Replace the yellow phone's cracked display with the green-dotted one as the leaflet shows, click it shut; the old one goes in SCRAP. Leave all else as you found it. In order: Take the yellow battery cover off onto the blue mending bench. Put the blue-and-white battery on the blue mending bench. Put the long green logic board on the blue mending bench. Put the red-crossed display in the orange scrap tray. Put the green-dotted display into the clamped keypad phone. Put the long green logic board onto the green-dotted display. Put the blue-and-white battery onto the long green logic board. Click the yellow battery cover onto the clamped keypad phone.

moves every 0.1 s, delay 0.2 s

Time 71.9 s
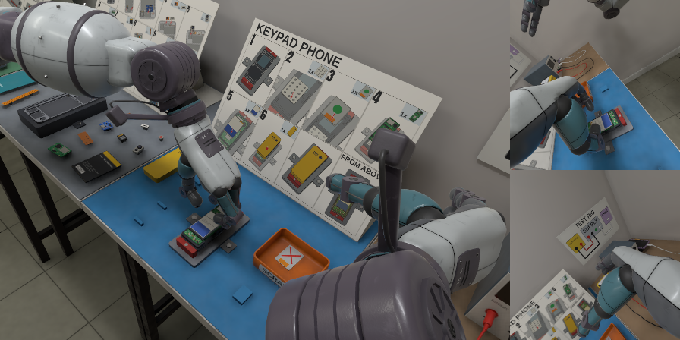C543 R550570322497545589599511498119t521486652i530630654m506630655e559607186 L494627360499600499422500563019t524470633i525414635m509446593e369577411

Lt501523519i497474518
Lt501535517i497466514
Lt499533508i499471504
Lt497520500i500487499
Li500494499
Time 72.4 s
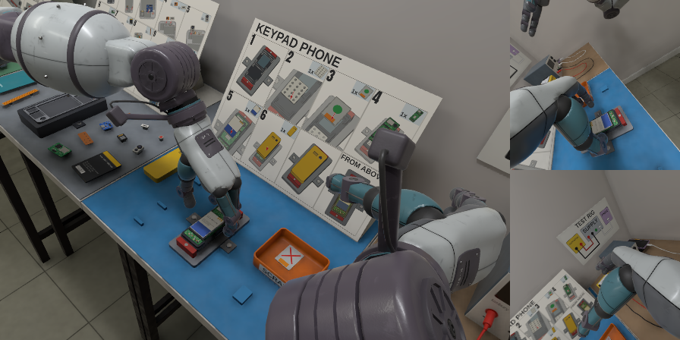C543 R550570322497545589599511498119t521486652i530630654m506630655e559607186 L494628360499600499422500563056t525492652i522386654m509446593e369577411

Lt498504499i500497499
hold
Lt499496501i500504501
L500497500t500491501i500510502
L500494500t500489501i500513502
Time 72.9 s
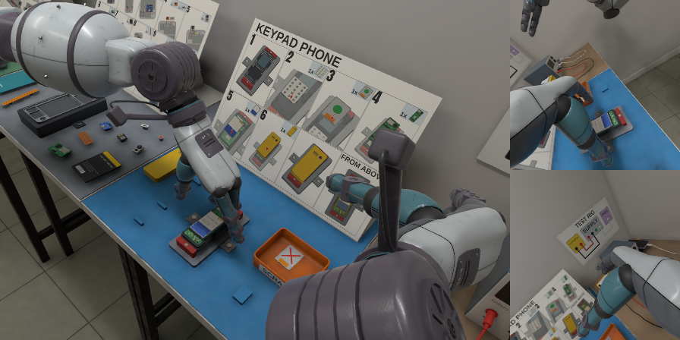C543 R550570322497545589599511498119t521486652i530630654m506630655e559607186 L494628360499600499422500563085t522514652i522371653m509446593e369577411

L498493503t500490500i500513501
L496495507501500499500t500490500i500511500
L493496513502500498500t500490500i500510500
L489498518503500497500t500489500i500510500
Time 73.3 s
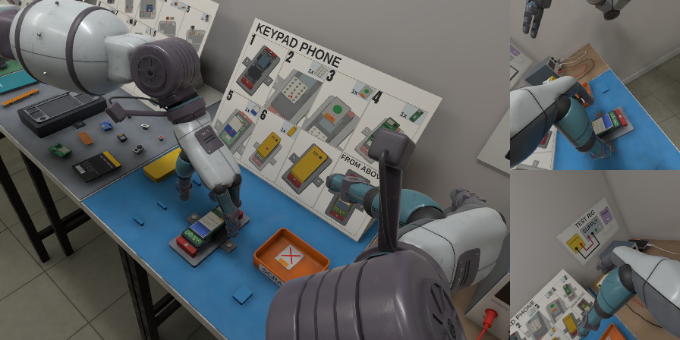C543 R550570322497545589599511498119t521486652i530630654m506630655e559607186 L494626360499600499422500563066t522501653i522385655m509446593e368577411

L486499524504500497500t500489500i500511500e478497499
L485500527505501496500t500489500i500504500e474497499
L484500529506501495500t500492500i500504500e471499498
L483501530506500495500t500497500i500504500e470501497
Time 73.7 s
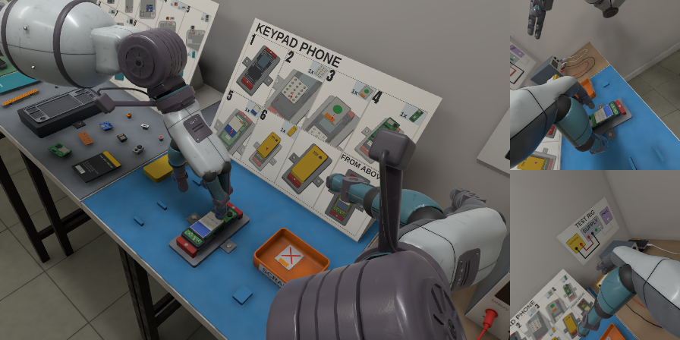C543 R550570322497545589599511498119t521486652i530630654m506630655e559607186 L489625367503600503422500563046t522488653i522399655m509446593e361576411

L483500530505500496500t500498500e472500496
L483500530505500496500t500496500i500505500m500500499e471501496
L483500530505500495500t500501500i500501500m500499500e471501495
L483501530506500495500t500499500i500499500e472502494
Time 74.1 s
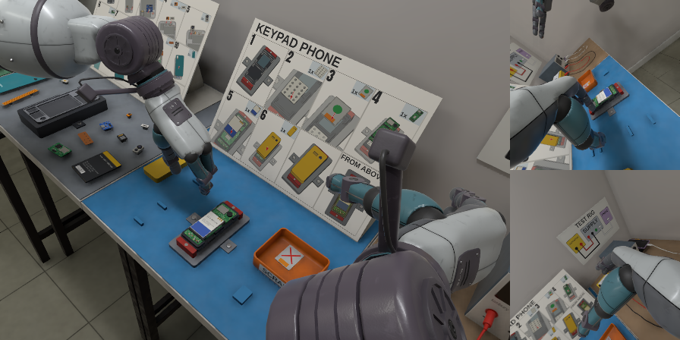C543 R550570322497545589599511498119t521486652i530630654m506630655e559607186 L482625380510599511423501564036t522481653i522404655m509446593e348576409

L483500531506500496500e474499494
L483501530505500496500t500499500
L485503527505500496500m500501500
L487507524505500496500
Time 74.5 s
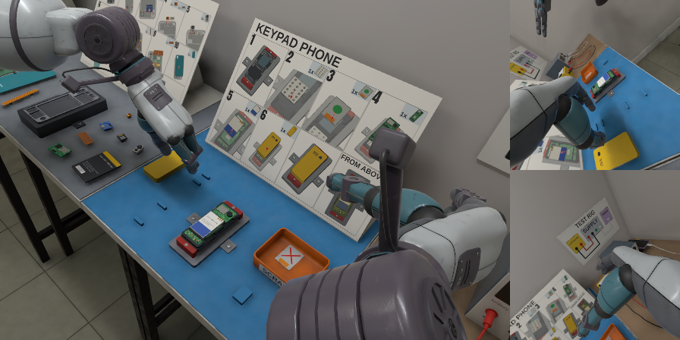C543 R550570322497545589599511498119t521486652i530630654m506630655e559608186 L474625395517596520423501564035t522480653i522404655m509445593e334577406

L490512517
L494516511502500499500
L498516505
L499514502
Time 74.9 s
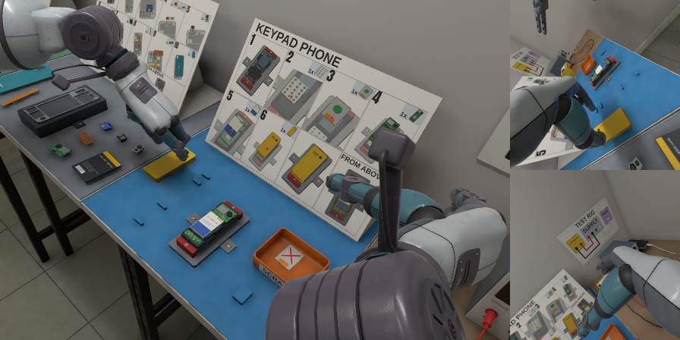C543 R550570322497545589599511498119t521486652i530630654m506630655e559608186 L469627403522594525423501564034t522480653i522404655m509446593e328579404

L500507500500500499500
hold
hold
hold
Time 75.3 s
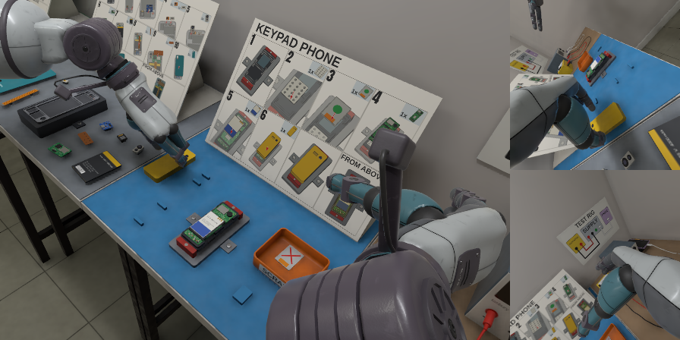C543 R550570322497545589599511498119t521486652i530630654m506630655e559608186 L468633405523594526423501564034t522480653i522404655m509446593e327581403

hold
L500504502500501500500
L500508502
L500512502500501500500
L500512501e501500500
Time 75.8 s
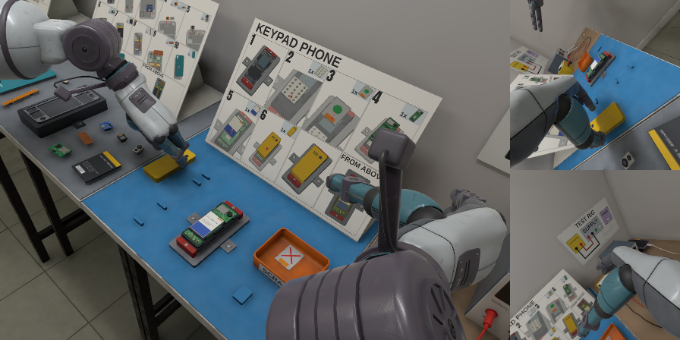C543 R550570322497545589599511498119t521486652i530630654m506630655e559608186 L468634405523594526424501565034t522480653i522404655m509446593e327581403

L501510501
L501506500
hold
L500501499
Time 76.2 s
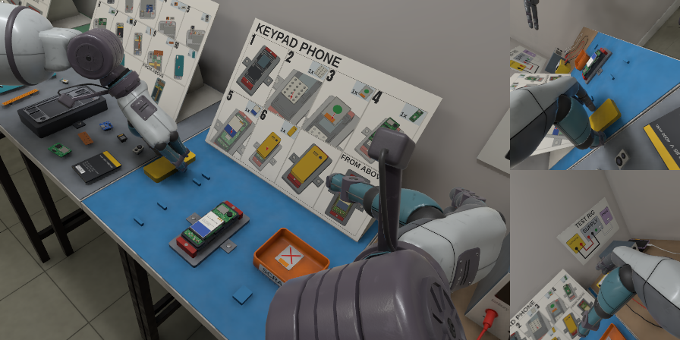C543 R550570322497545589599511498119t521486652i530630654m506630655e559608186 L468638406523594526424501565034t522480653i522404655m509446593e327582403

Li500502500
Li500505500
hold
Li501506500
Li501506500
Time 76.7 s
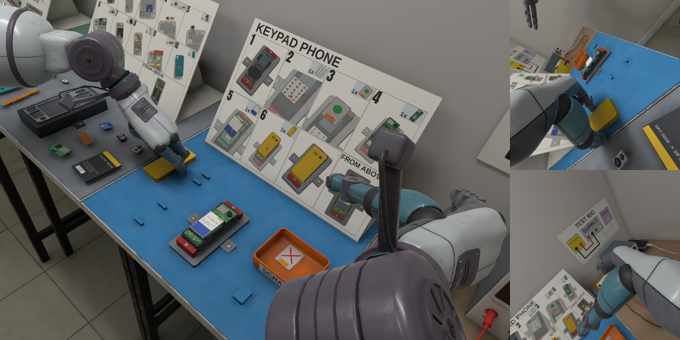C543 R550570322497545589599511498119t521486652i530630654m506630655e559608186 L468639405523594526424501565034t521481653i521406655m509446593e327582403

Lt501487498i502512498m500500498
Lt502475495i503523494m500500496
Lt503464491i505530490
Li504526492m500500496
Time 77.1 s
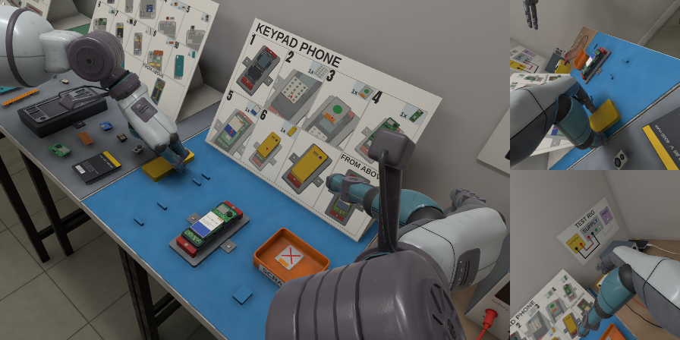C543 R550570322497545589599511498119t521486652i530630654m506630655e559608186 L468639406523594526424501565028t521479653i523415654m509446591e327582403

Lt503464491i504528491m500500496
Lt503465492i504527492m500500496
Lt503468493i504524493m500500496
Lt502471494i503520495m500500496
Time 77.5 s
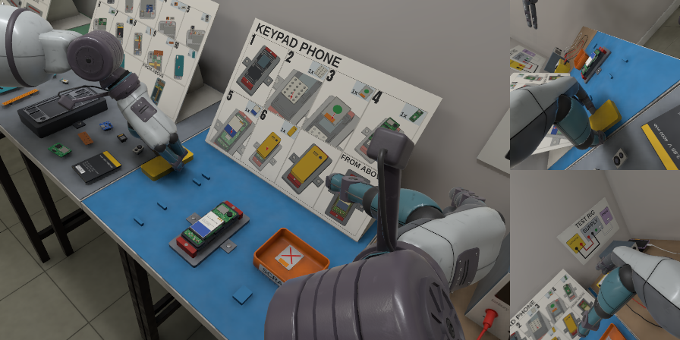C543 R550570322497545589599511498119t521486652i530630654m506630655e559608186 L468639406523594526424501565027t521478653i523416653m509446586e327582403

L501500500t502477495i502515496m500500496
L501497500t502480496i502512497m500500496
L501493499t502482497i502510497m500499497
L501488499t502484498i502512498
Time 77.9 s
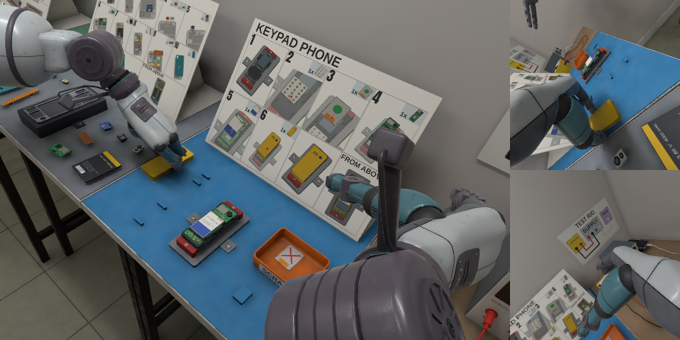C543 R550570322497545589599511498119t521486652i530630654m506630655e559608186 L468639406523594526424501565027t521478653i523416654m509446581e327582403

L500484499t501480497i502518496m500499499
L501477498t502478496i503522495
L504474493t502479496i503521494
L510478482t502481496i503518495
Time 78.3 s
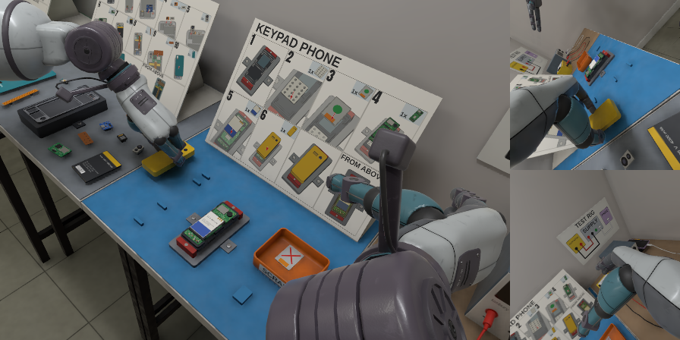C543 R550570322497545589599511498119t521486652i530630654m506630655e559608186 L468633405523594526424501565027t521476653i522413654m509445579e327581403

L516486472t501483497i502517496e515492505
L521494463i502516496e522493507
L523498458
L525500454
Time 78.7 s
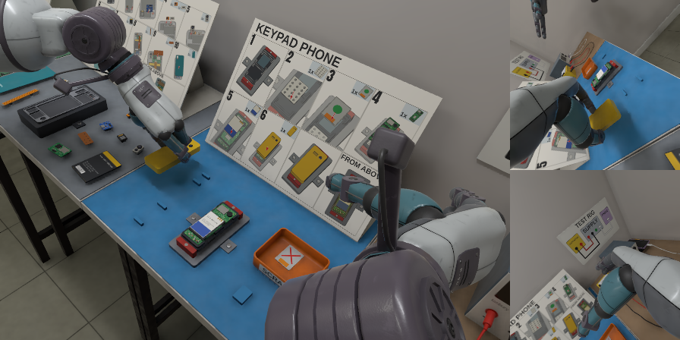C543 R550570322497545589599511498119t521486652i530630654m506630655e559608186 L474625397523594526424501565027t521476653i522413654m509445579e331578405

L525499454500500500500
L525500455e535498507
L524501456e536497506
L521502460
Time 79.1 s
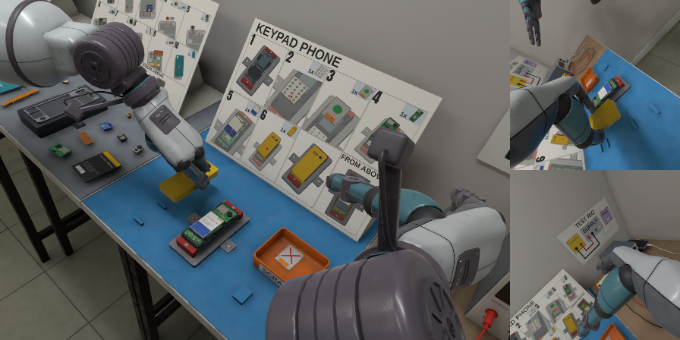C543 R550570322497545589599511498119t521486652i530630654m506630655e559608186 L485625378522594526424500565027t521476653i522413654m509445579e344578408

L517506468
L511509480
L506510490
L502507497
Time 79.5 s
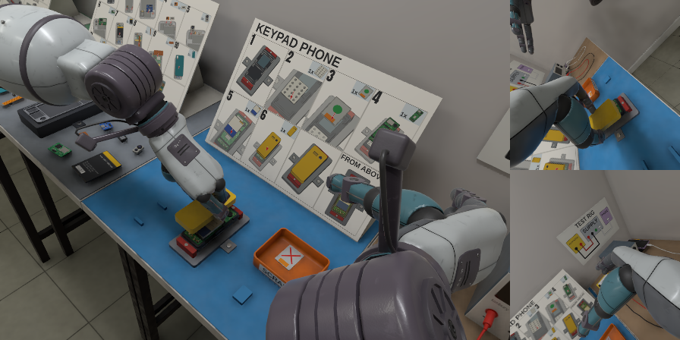C543 R550570322497545589599511498119t521486652i530630654m506630655e559608186 L494626363522594526424500565027t521476653i522413654m509445579e359577411

L500502499
hold
hold
hold
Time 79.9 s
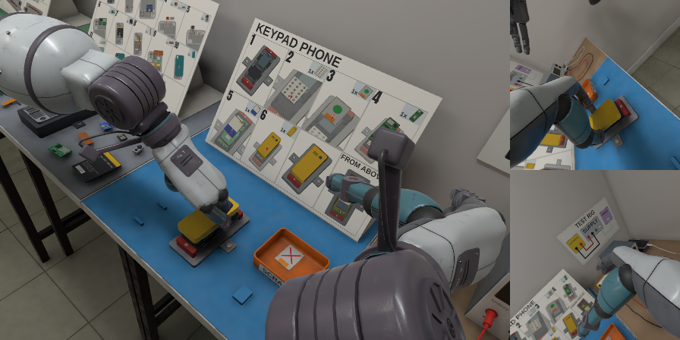C543 R550570322497545589599511498119t521486652i530630654m506630655e559608186 L495629361523594526424501565027t521476653i522413654m509445579e361579411

L499503500499499495500
L499506500498498491500
L498507501498498492500
L499506501
L502504502
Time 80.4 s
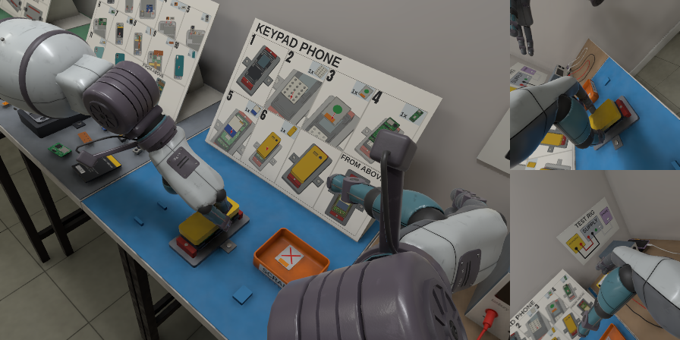C543 R550570322497545589599511498119t521486652i530630654m506630655e559608186 L495630361529592525423507563027t521476653i522413654m509445579e356583410

L504502503
L503501502498500502500
L502501502497500503500i503517496e503495501
L503501501
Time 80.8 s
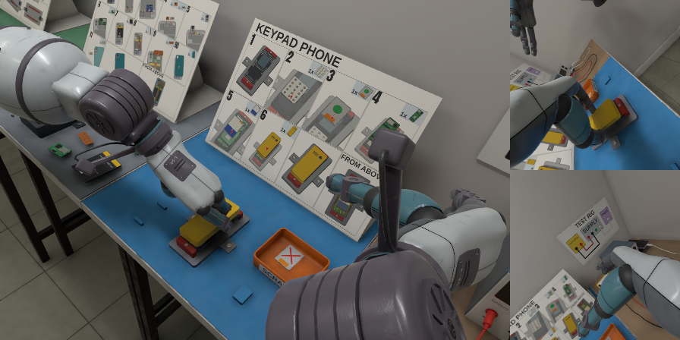C543 R550570322497545589599511498119t521486652i530630654m506630655e559608186 L495632362531592524423509563027t522476653i523414654m509445579e356584410

L503501499500500501500t500481497i502518496
L503502498503500504500
L503502498506500507500
L502502499
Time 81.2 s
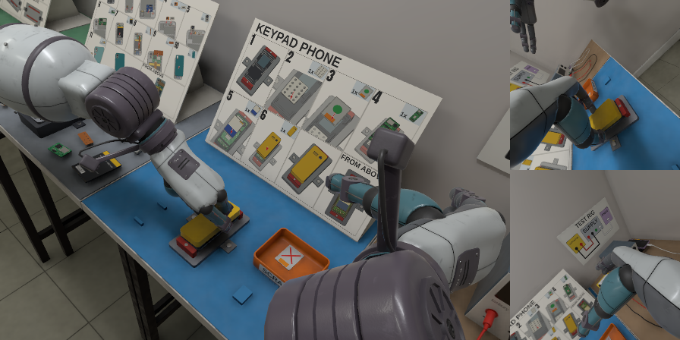C543 R550570322497545589599511498119t521486652i530630654m506630655e559608186 L496632361528593522423509563027t522476653i523414654m509445579e358583410

L501502500502500502500t500482497i502515497
L500502501t500483497i502514497
Lt500484497i502514497
Lt500485497i502513497
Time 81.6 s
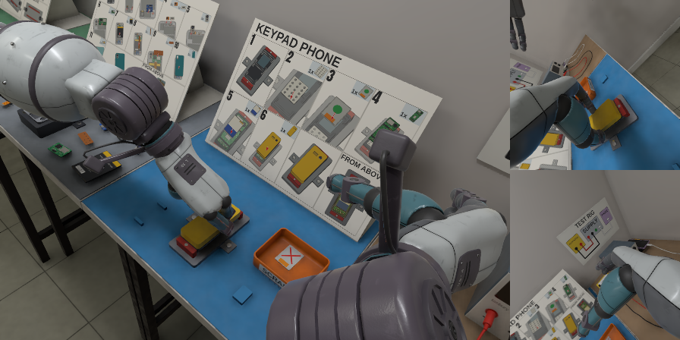C543 R550570322497545589599511498119t521486652i530630654m506630655e559608186 L496632361522594527423500563027t521477653i522414654m509445579e363581411

hold
L500502501t501482497i503517496
L500504501t502471493i505527492m500500501
L500506501t502467492i505531490
L500508501t502465491i505533489
L500510501m500500499
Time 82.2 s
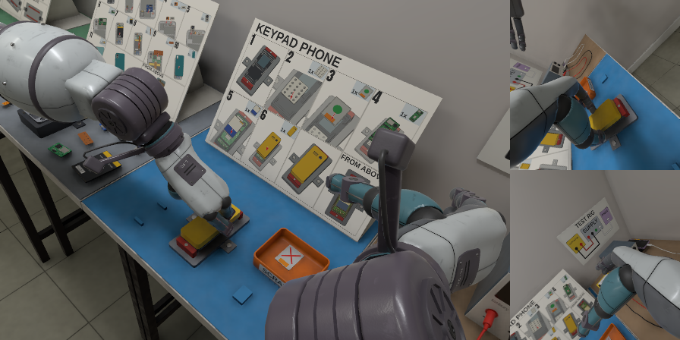C543 R550570322497545589599511498119t521486652i530630654m506630655e559608186 L496633361522594527423500563026t521476653i524414654m509445579e363581411

L501511501
L501512501
L501514502t504464490i505532489
L501515502
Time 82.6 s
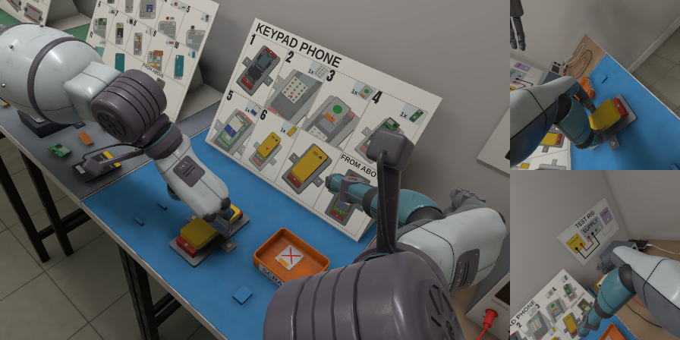C543 R549570321497545589599511498119t521486652i530630654m506630655e559608186 L496633361523593527422501563026t521476653i523415654m509445579e362582411

L501515502
L501501501
hold
hold
hold
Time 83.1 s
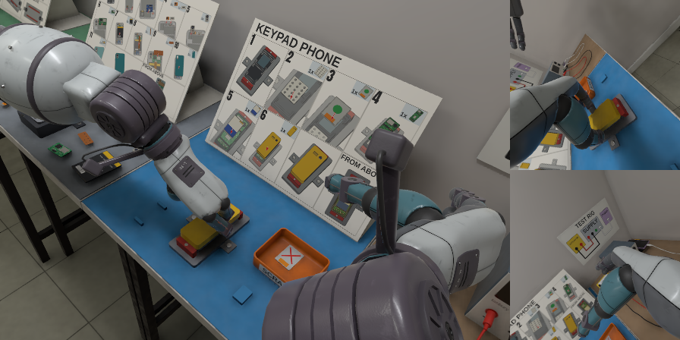C543 R549570321497545589599511498119t521486652i530630654m506630655e559608186 L496633361523594527422500563026t521476653i523414654m509445578e362582411

L501503501500500500500
hold
L500502501i504531490
L500500500
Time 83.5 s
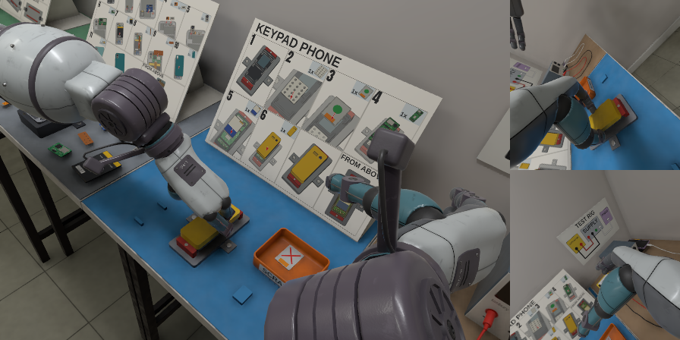C543 R550570322497545589599511498119t521486652i530630654m506630655e559608186 L496633361522594527422500563026t522476653i524415654m509445578e363582411

L501499500t502465491
L501499501
Lt502466491i504530490
Lt502467492i504529491
hold
Lt502468492
Lt502469492i505528491
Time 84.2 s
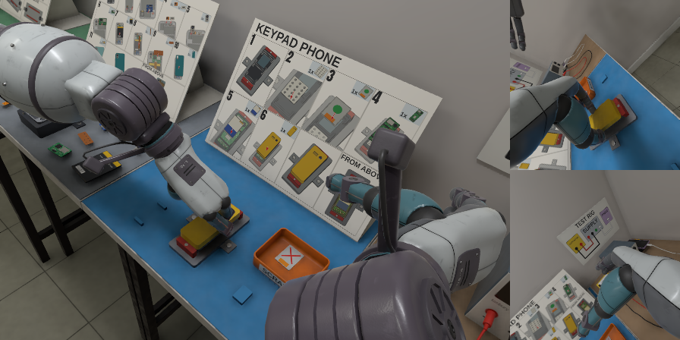C543 R550570322497545589599511498119t521486652i530630654m506630655e559608186 L496633361522594527423500563026t521476653i524414654m509445578e362582411

L500500500
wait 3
Lt501479496i502519495
Lt500495499i500505499
Lt500501500i500499500
hold
Lt500501500
Li500499500
Lt500503500i500497500
Lt500504500i499493500m500501505
Lt500503500i498494500m500502509
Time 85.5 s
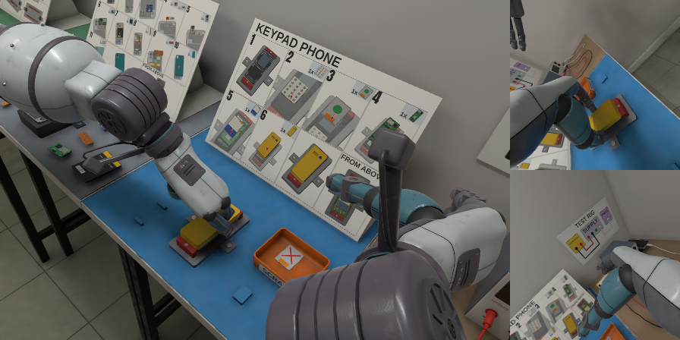C543 R550570322497545589599511498119t521486652i530630654m506630655e559608186 L496633361522594527422500563030t521479653i524412655m509445578e362582411

Lt500499500m500501511
Li499499500
Lm500499505
hold
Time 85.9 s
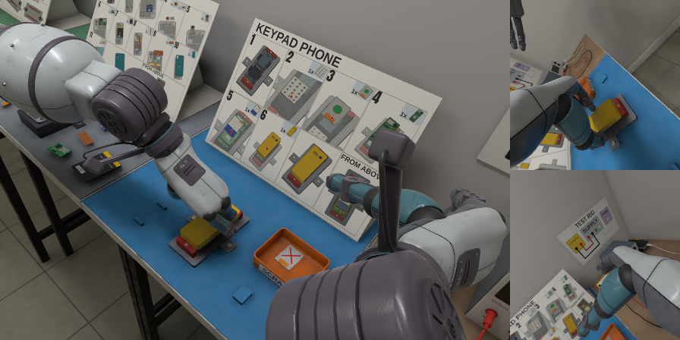C543 R550570322497545589599511498119t521486652i530630654m506630655e559608186 L496633361522594527423500563035t521481653i522405655m509447587e362582411

hold
L500493500t500502500i500497500m500500501
L500484501t500506500i500494500
L497472500t500509500i500491500
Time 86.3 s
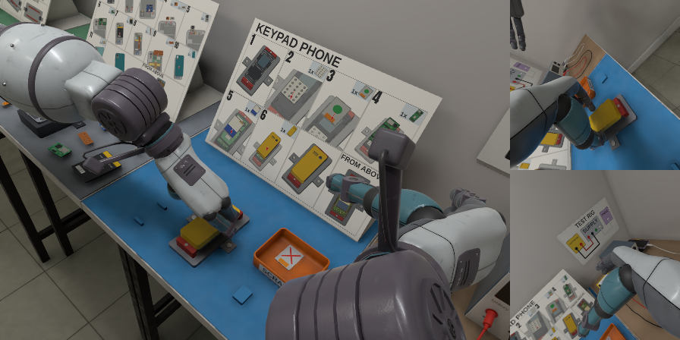C543 R550570322497545589599511498119t521486652i530630654m506630655e559608186 L496633361522594527422500563034t521480653i522405655m509446592e362582411

L493464499t500511500i500490500
L486462498500501501500t500511500i500489500e488479501
L481465498t500509500i500491500e484481500
L482475498499501500500e483488499
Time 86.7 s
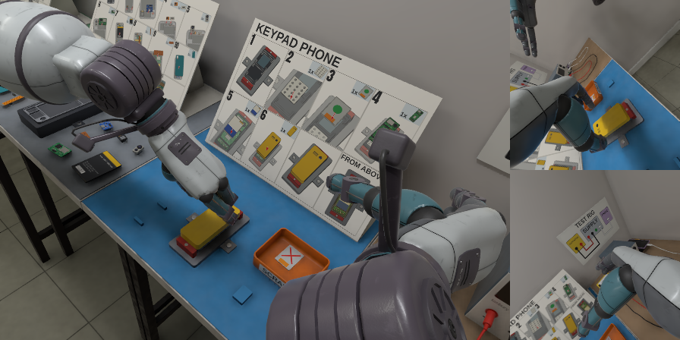C543 R550570322497545589599511498119t521486652i530630654m506630655e559608186 L493618361522594527423500564053t521492653i522392655m509446593e360575411

L488485499e488493499
L494493499
hold
hold
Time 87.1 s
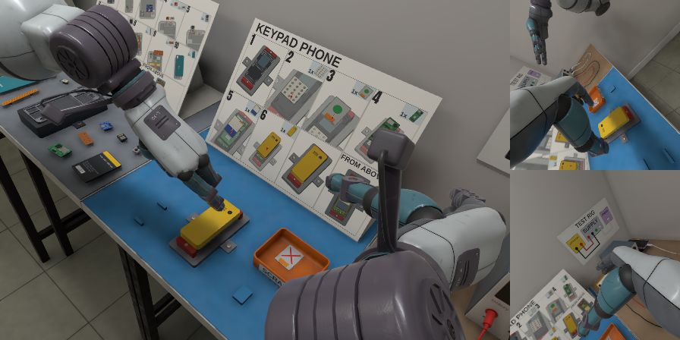C543 R550570322497545589599511498119t521486652i530630654m506630655e559608186 L487610360523594526423501564060t521497653i522387655m509446593e355571410

hold
hold
hold
hold
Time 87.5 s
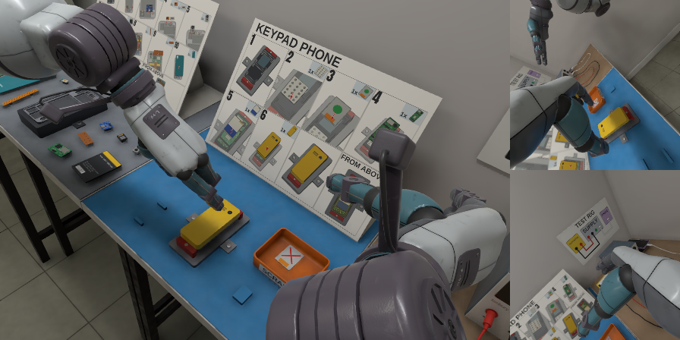C543 R550570322497545589599511498119t521486652i530630654m506630655e559608186 L487610360523594526423501564061t521497653i522387655m509446593e355571410

hold
hold
hold
hold
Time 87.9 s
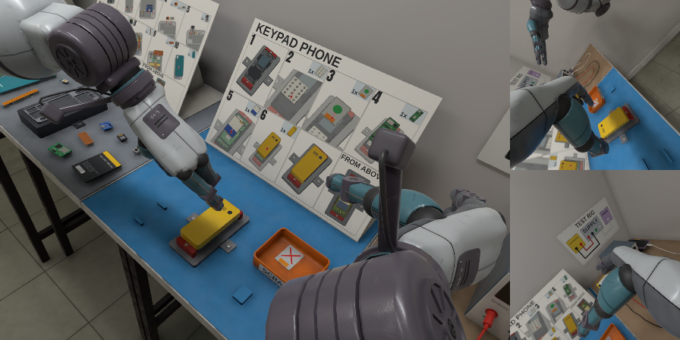C543 R550570322497545589599511498119t521486652i530630654m506630655e559608186 L487610360523594526423501564061t521497653i522387655m509446593e355571410

hold
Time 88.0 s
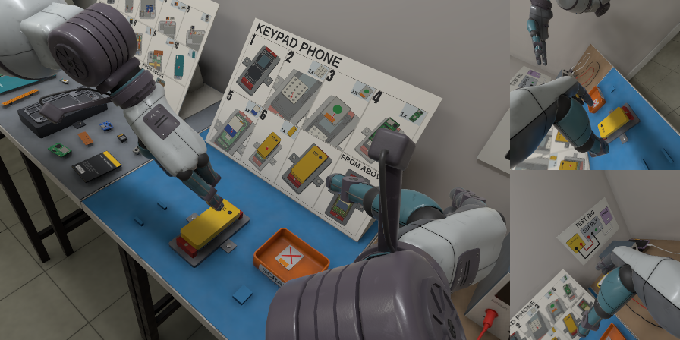C543 R550570322497545589599511498119t521486652i530630654m506630655e559608186 L487610360523594526423501564061t521497653i522387655m509446593e355571410

hold
hold
hold
hold
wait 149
done
